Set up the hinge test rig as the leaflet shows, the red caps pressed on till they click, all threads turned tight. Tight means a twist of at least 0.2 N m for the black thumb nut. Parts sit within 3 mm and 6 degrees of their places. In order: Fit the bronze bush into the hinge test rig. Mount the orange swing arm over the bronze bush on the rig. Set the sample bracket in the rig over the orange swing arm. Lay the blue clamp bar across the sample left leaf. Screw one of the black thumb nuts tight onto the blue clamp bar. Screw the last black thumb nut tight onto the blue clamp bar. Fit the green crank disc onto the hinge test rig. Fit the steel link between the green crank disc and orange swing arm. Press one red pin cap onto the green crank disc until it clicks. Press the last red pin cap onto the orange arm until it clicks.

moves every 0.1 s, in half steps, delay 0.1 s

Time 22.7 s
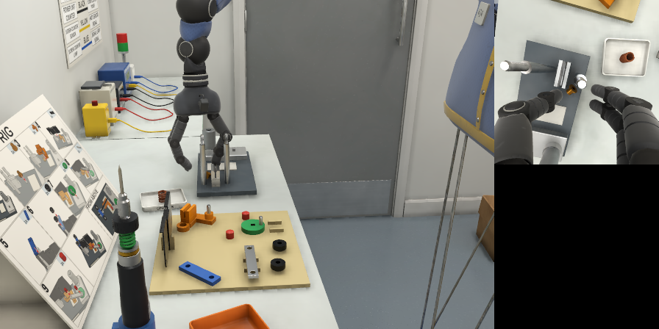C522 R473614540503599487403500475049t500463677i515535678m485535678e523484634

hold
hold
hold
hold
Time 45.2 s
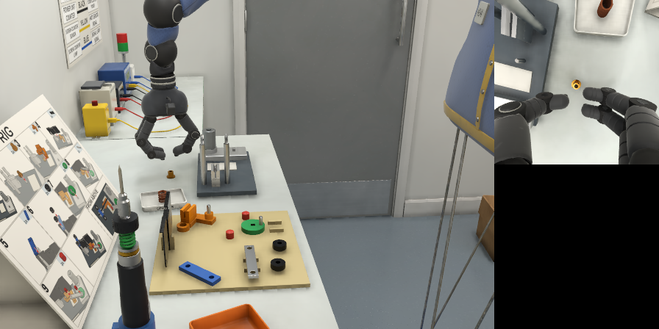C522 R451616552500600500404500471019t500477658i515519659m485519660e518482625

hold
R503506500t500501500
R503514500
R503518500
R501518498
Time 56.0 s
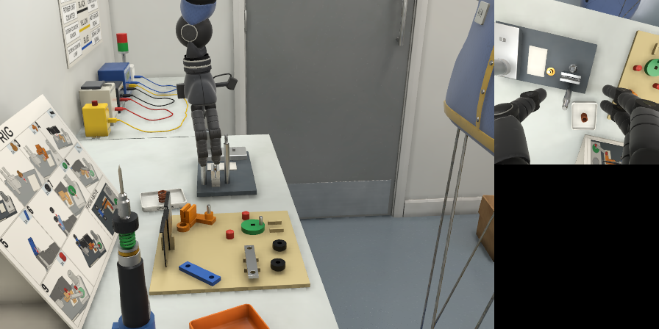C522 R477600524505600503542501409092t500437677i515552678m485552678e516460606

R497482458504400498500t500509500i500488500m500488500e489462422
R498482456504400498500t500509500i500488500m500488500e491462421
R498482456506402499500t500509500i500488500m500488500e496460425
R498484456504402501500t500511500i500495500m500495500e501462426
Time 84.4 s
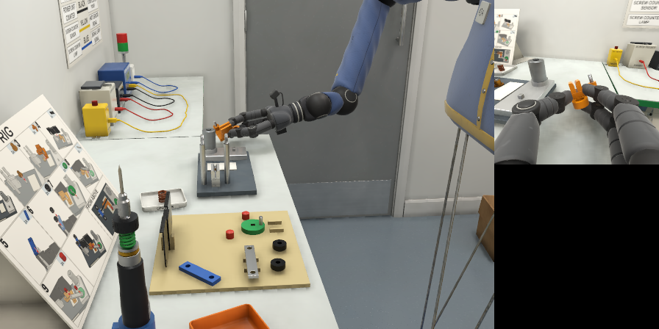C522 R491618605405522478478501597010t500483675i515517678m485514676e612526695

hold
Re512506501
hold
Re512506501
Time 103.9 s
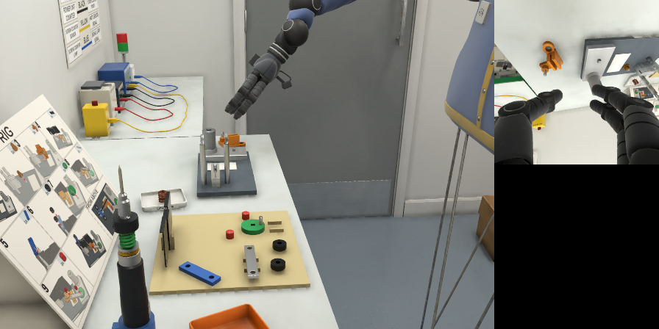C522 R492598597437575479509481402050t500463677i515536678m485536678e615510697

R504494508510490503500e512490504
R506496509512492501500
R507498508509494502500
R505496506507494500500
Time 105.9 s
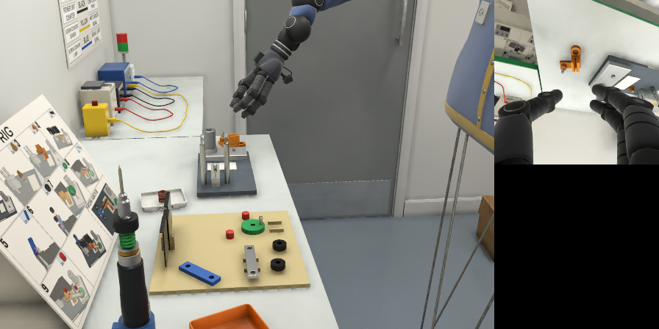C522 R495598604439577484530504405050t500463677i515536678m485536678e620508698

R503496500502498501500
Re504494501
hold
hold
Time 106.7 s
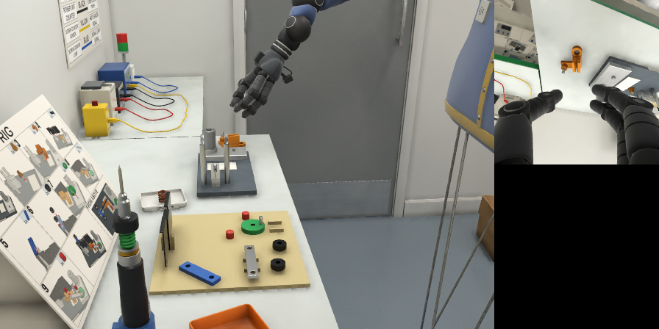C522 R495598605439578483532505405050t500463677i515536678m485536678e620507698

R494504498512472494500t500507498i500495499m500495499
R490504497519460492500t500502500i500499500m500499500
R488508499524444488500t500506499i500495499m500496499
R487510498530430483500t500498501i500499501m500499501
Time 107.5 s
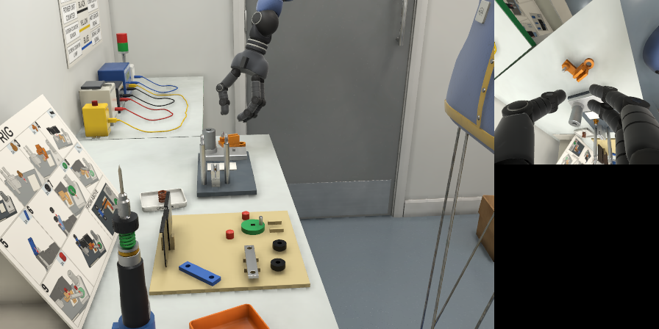C522 R491603604469592476588518456039t500470676i515531678m485531678e599502693

R492510494544408478500e354432428
R499518494533432482500t500499500e393466440
R501512498524452488500e423476453
R502512497516466492500e443484463
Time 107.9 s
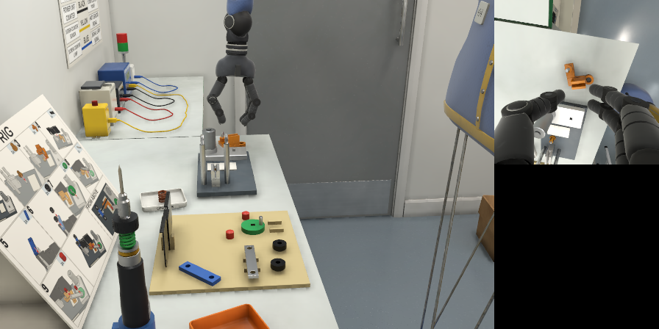C522 R490607604495600493597506524041t500468677i515531678m485531678e571488680

R502508497510482497500
R502506497
hold
R501498498
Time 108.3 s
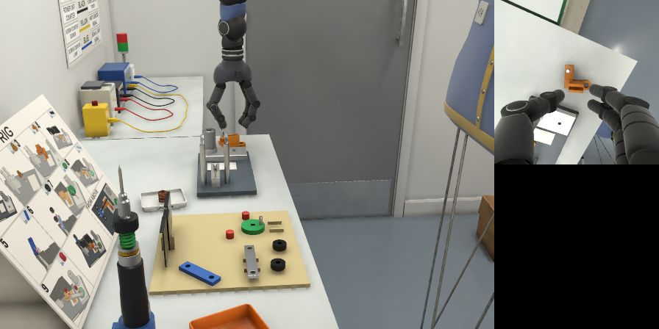C522 R491609604499600500592501540041t500467677i515531678m485531678e563486675

hold
hold
R500516500501500498500
R499536502
R500540500
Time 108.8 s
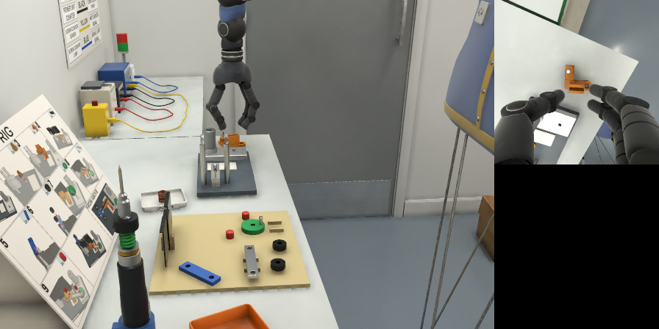C522 R490612604500600501592500540042t500467677i515531678m485531678e561488674

R501534498
R502520497
R504510498
hold
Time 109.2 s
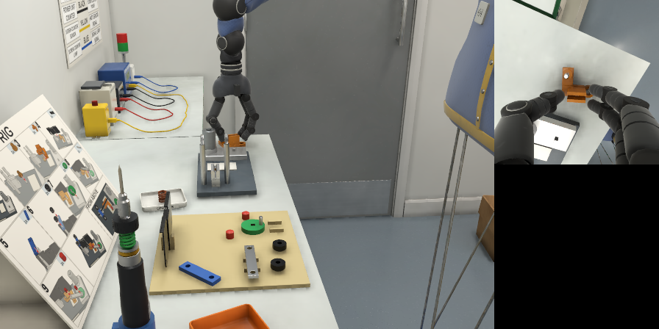C522 R490619605500600501592499540042t500467677i515531678m485531678e560490674

hold
Rt500504500i500495500m500496500
Rt500505500m500495500
Rt500505500i500495500m500495500
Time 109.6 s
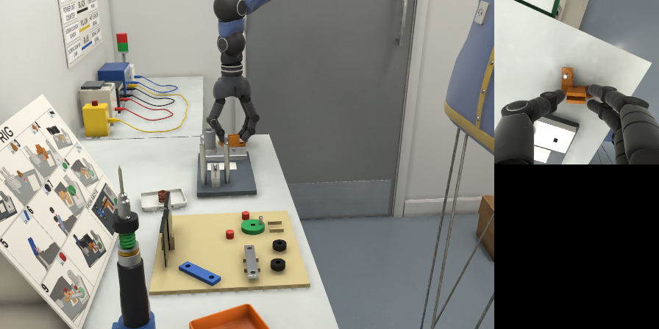C522 R490620605500600501592500540038t500469677i515529678m485530678e560491674

Rt500505500i500495500m500495500
Rt500505500i500495500m500495500
Rt500499500i500495500m500495500
Rt500501500i500499500m500499500
R501498498t500507498i500495498m500496498
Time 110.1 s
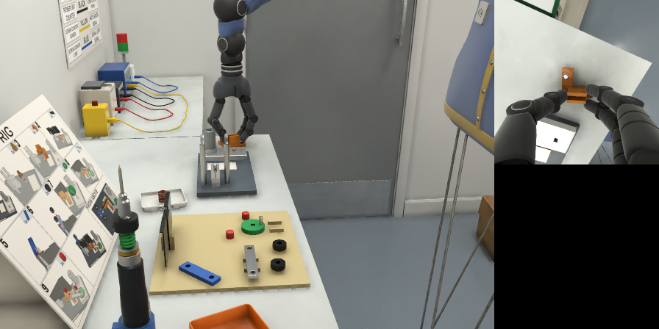C522 R490620605500600501592500540027t500473677i515524678m485523678e561491674

Rt500514496i500492497m500493497
Rt500517494i500489496m500490496
hold
Ri500488496m500489497
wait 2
R502474497500502500500
R502448497500508500500e512480507
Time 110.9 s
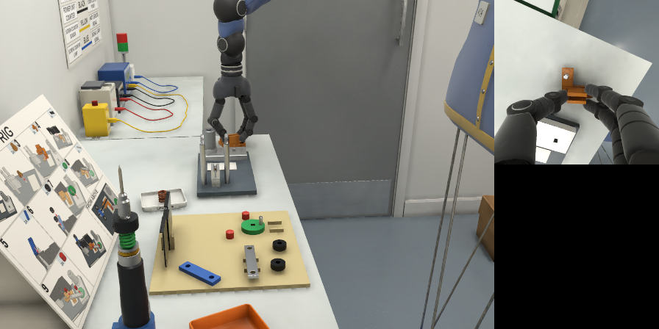C522 R490620605500600501592500540025t500475676i515523678m485523678e560491674

R500428493500528500500e512472504
R498420486500552500500e507476500
R497426468501568498500e492480491
R491438448501574498500e471480476
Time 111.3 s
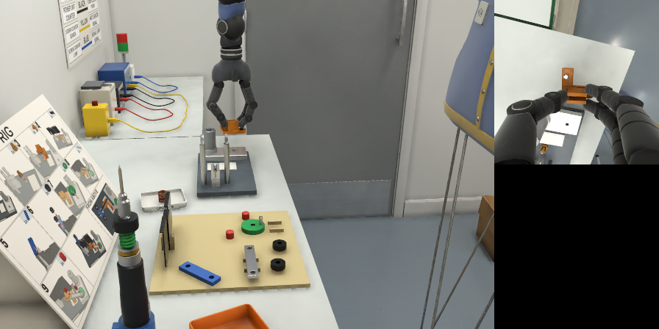C522 R490604602499600500599501512025t500475676i515523678m485523678e562484674

R488454436500578497500e461482469
R487462430501582498500e456486465
R490470430500582500500e456492462
R489476432500578500500e459496467
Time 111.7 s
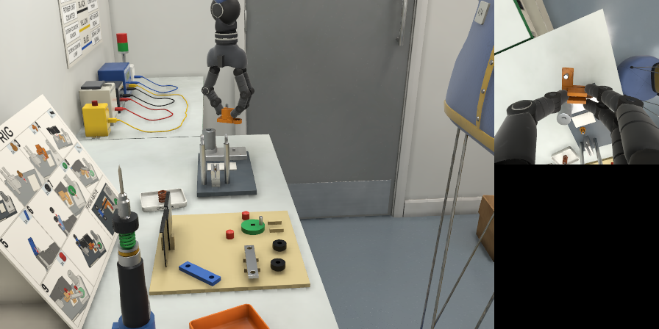C522 R487595588500600501588500453025t500475676i515523678m485523678e553480666

R490480430500578500500e456498462
R489482424498580499500e452494454
R487486418498578499500e450462440
R486492415500572500500e448444429
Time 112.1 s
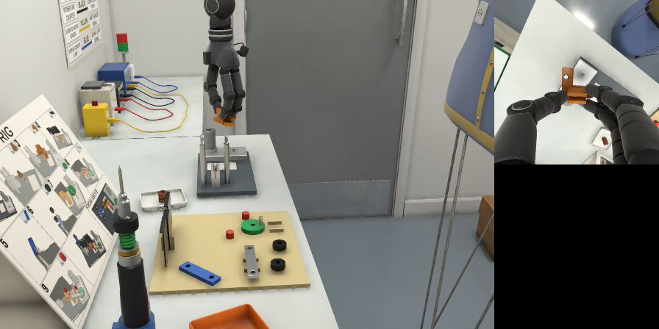C522 R484591573500600500546500411025t500475676i515523678m485523678e542475655

R486512412500556500500e445472429
R486536415500540500500e442512437
R492558444500520500500e455538459
R498570479e475548486
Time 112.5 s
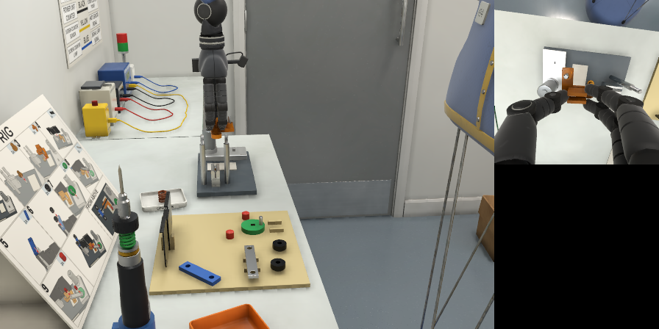C522 R480595556501600501511501401025t500475676i515523678m485523678e532472642

R502562497497502500500e489546502
R506544499e493534502
R504520498e498518503
Re500508503
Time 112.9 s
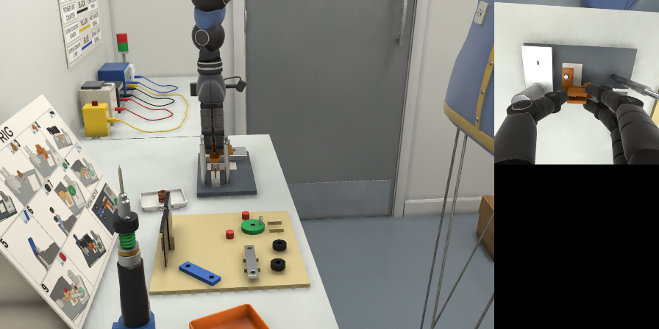C522 R480609554501600500508500400025t500475676i515523678m485523678e528480640

R501496498
hold
hold
hold
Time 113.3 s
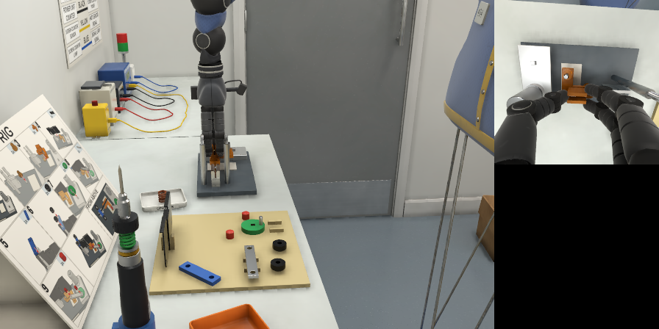C522 R480609553501600500508500400025t500475676i515523678m485523678e528480640

R504498498
R504500498502498501500
R502504497
R501506498
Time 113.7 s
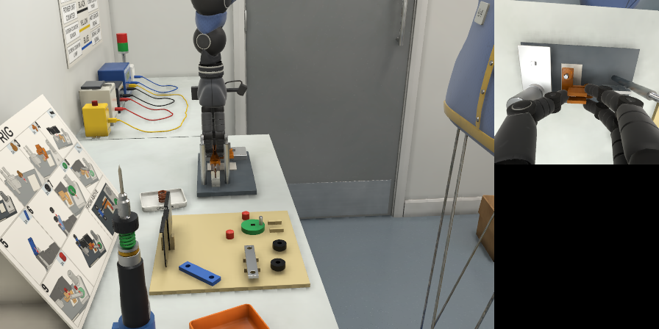C522 R480610553500600500509500400025t500475676i515523678m485523678e528481640

R501508498
R501504498
R501500498
R501498498
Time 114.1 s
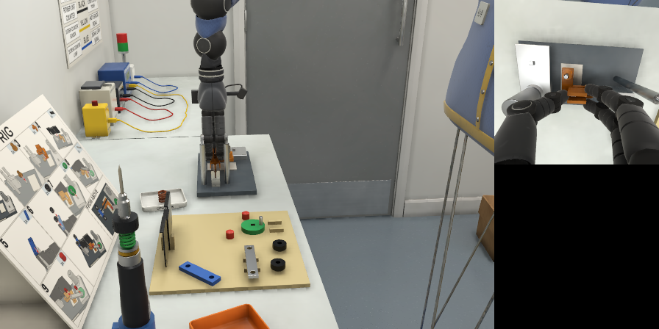C522 R480612553500600501509500400025t500475676i515523678m485523678e527482639

R502500497
R504500495
R505498496
R503496500
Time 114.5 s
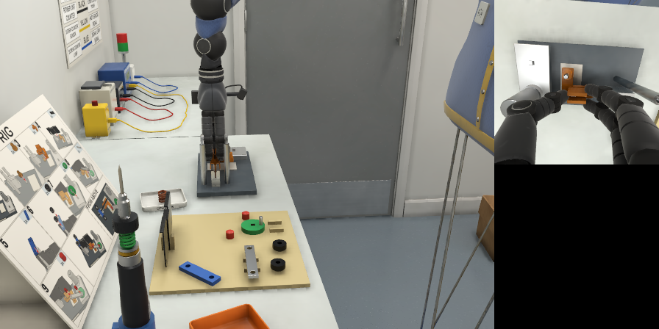C522 R480612553500600500509500400025t500475676i515523678m485523678e527482639

R502496501
hold
R500498500
R501500498
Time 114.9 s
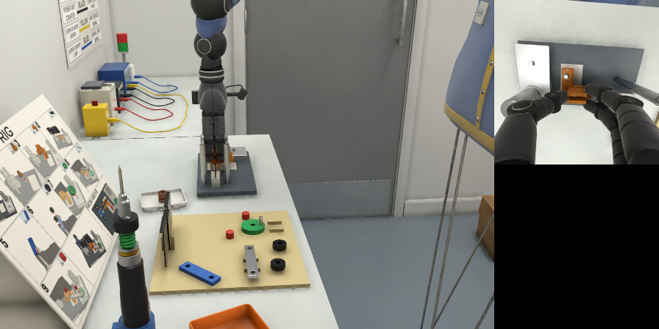C522 R480612554500600500509500400025t500475676i515523678m485523678e527482640

R502504497
R502506497
R502506497
R501506498
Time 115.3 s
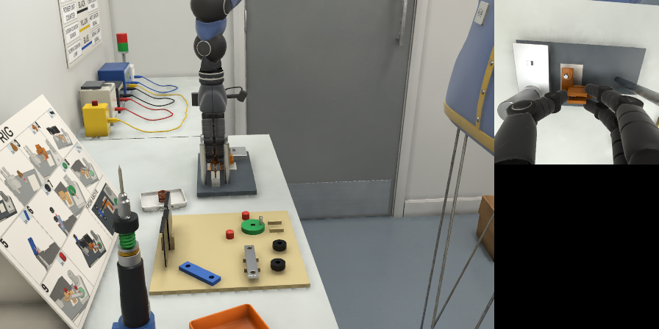C522 R480614553500600501509500400025t500475676i515523678m485523678e527483639

R501506498
hold
R501496498
hold
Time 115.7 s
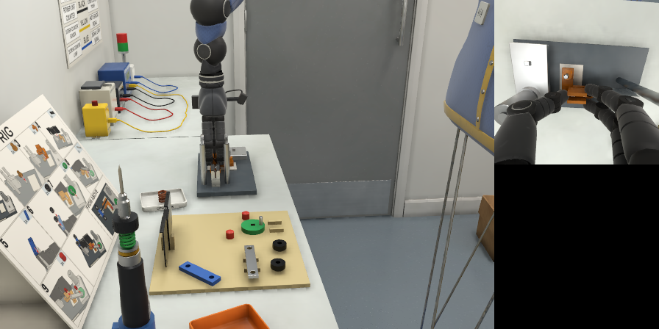C522 R480615553500600500509500400026t500475676i515523678m485523678e527484639

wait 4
R502496497t500513496i500489497m500490497
Rt500506499i500495499m500496499
Rt500499500i500501500m500501500
R503494500t500498500i500502500m500502500
R503494500t500497500i500503500m500503500
R501490498t500497500i500504500m500504500
R502476497
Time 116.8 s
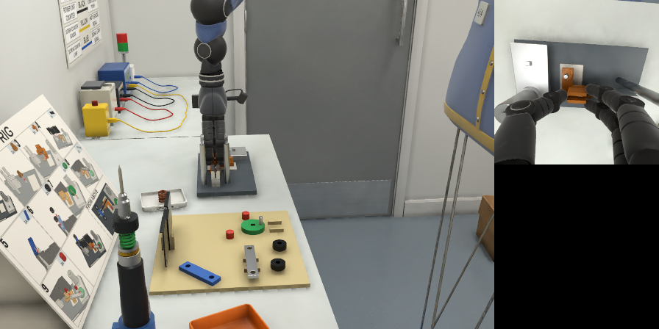C522 R480615553500600501509500400031t500472677i515526678m485526678e527484639

R502454497m500503500
R503424500
R502400494t500505500i500495500m500495500e518448506
R498392476t500506500i500494500m500495500e508440489
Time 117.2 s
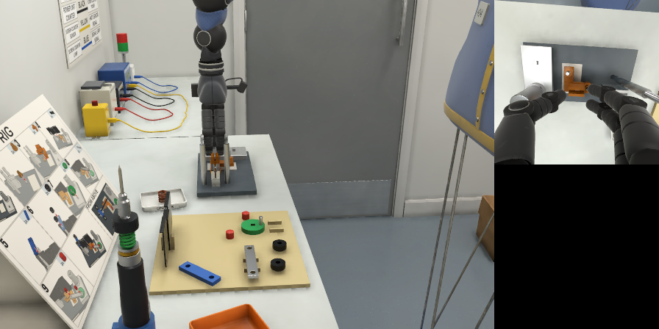C522 R480602553500600500509500400036t500470677i515529678m485529678e530476641

R493402450501494498500t500506500i500494500m500495500e491446466
R487434420501478498500t500502500i500499500m500499500e469462437
R482468400500464500500t500505499i500496499m500496499e455478419
R484492394500454500500t500502500i500498500m500497500e451488411
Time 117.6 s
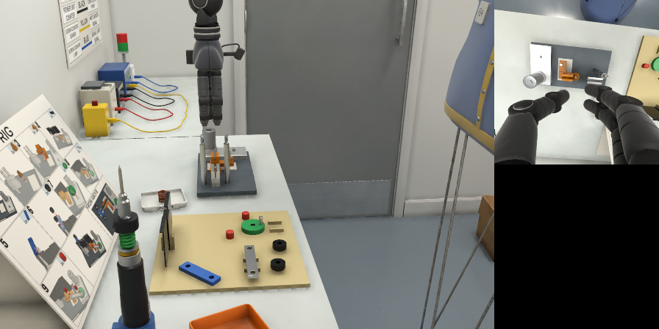C522 R478585540500600500520500402025t500476677i515523678m485524678e525466628

R485500396500450500500t500505499i500496499m500497499e452494410
R485506399500446500500t500499500i500499500m500499500e457498411
R485508399499444502500t500499500e461498411
R487508400499444502500
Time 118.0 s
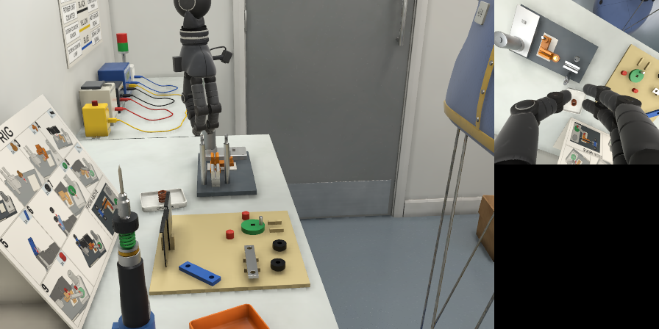C522 R474586518501600501556500417019t500479676i515520678m485521677e515464607

R487508403499442502500
R486510402499442502500
R486510402499442502500e478496406
R486510402499444502500
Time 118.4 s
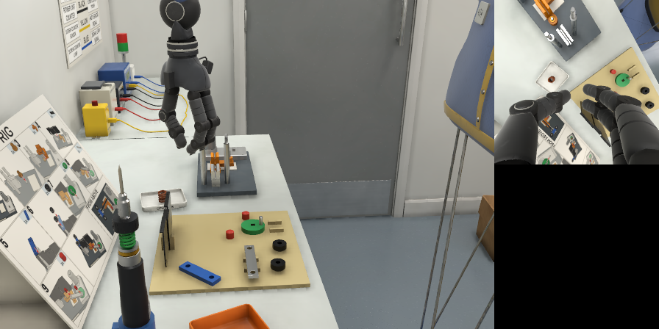C522 R471588499500600501583500445020t500478676i515520678m485521678e510464592

R487510400499444502500
R485512399499448502500
R486514402499452502500e490506403
R487518413499460502500e492510410
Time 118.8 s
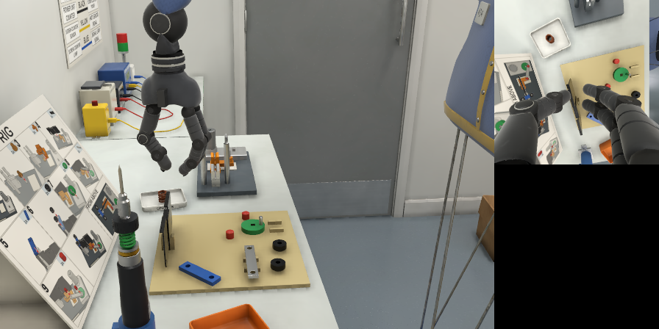C522 R467591477500600501599500484020t500478676i515520678m485521678e506463569

R488518429499472502500e494518428
R495522454499484502500e495522454
R498522476499492502500
R500512490
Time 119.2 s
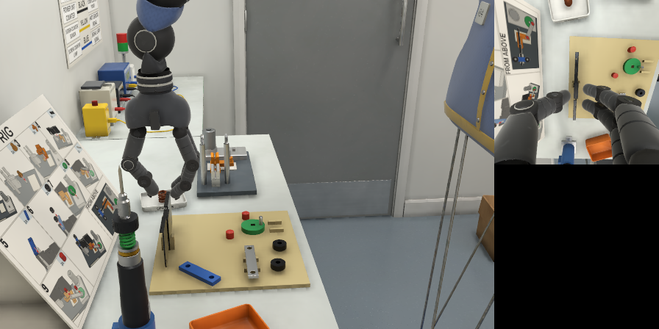C522 R464597461500600501600500508020t500478676i515520678m485521678e505466552

hold
hold
hold
hold
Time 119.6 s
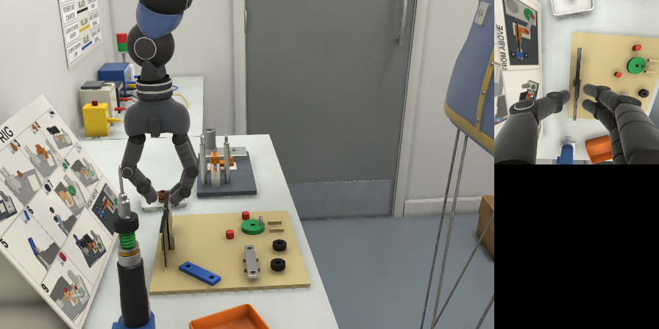C522 R464598461500600500600500509020t500478676i515520678m485521678e505467552

R504516498
R506532499
R504534498
R501530498
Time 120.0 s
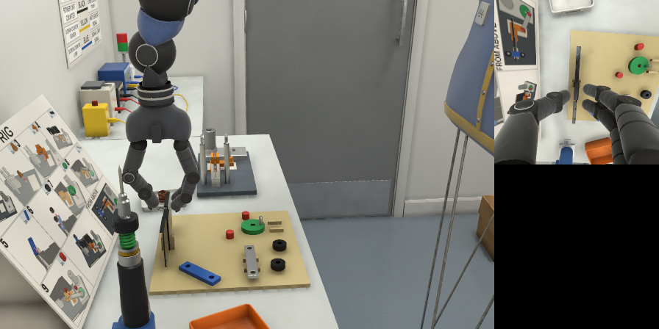C522 R464603461500600500600500509020t500478676i515520678m485521678e504470551

R503530500
R503528500
R504522498
R502512497
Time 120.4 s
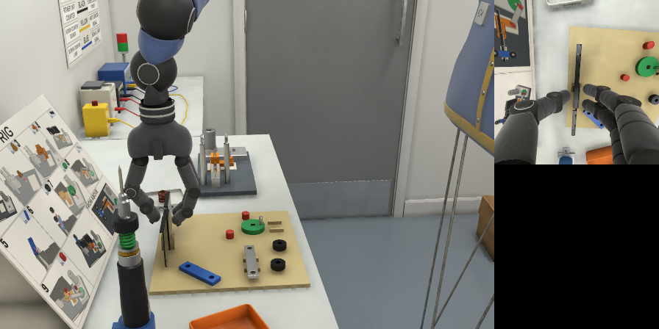C522 R464609461500600501600500509020t500478676i515520678m485521678e503475551

hold
hold
R503498500t500504500i500496500m500497500
Rt500505500i500495500m500496500
